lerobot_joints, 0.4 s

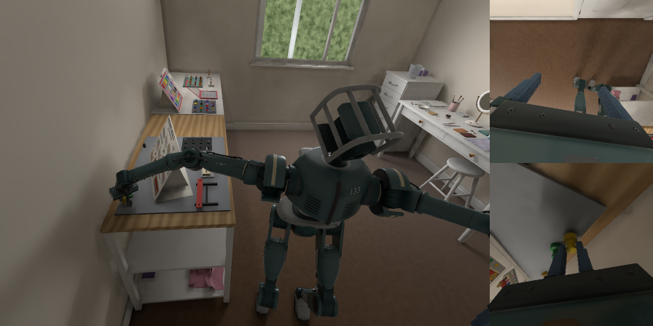R joints 77 103 -121 37 -81 53 -110, -12 -893 46, -31 -39 -87, 78 -63 0, 20. L joints 109 52 -81 83 100 -115 34, 478 327 318, 0 0 -100, 0 -100 0, 110. Torso joints 331. Base. Camera 776 -276 906, -81 -5 -59, -11 99 7
{"right_j1.pos": 77.1, "right_j2.pos": 103.2, "right_j3.pos": -121.4, "right_j4.pos": 37.1, "right_j5.pos": -81.3, "right_j6.pos": 53.2, "right_j7.pos": -110.4, "right_grip.pos": 18, "left_j1.pos": 109.1, "left_j2.pos": 52.3, "left_j3.pos": -81.0, "left_j4.pos": 83.2, "left_j5.pos": 99.6, "left_j6.pos": -115.1, "left_j7.pos": 34.0, "left_grip.pos": 100, "t1.pos": 331.0, "forward.pos": 0.0, "left.pos": 0.0, "turn_left.pos": 0.0}

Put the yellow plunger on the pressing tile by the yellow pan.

{"right_j1.pos": 70.4, "right_j2.pos": 108.9, "right_j3.pos": -99.6, "right_j4.pos": 41.9, "right_j5.pos": -92.9, "right_j6.pos": 62.8, "right_j7.pos": -111.2, "right_grip.pos": 14, "left_j1.pos": 109.1, "left_j2.pos": 52.3, "left_j3.pos": -81.0, "left_j4.pos": 83.2, "left_j5.pos": 99.6, "left_j6.pos": -115.1, "left_j7.pos": 34.0, "left_grip.pos": 100, "t1.pos": 331.1, "forward.pos": -0.1, "left.pos": 0.0, "turn_left.pos": 0.0}
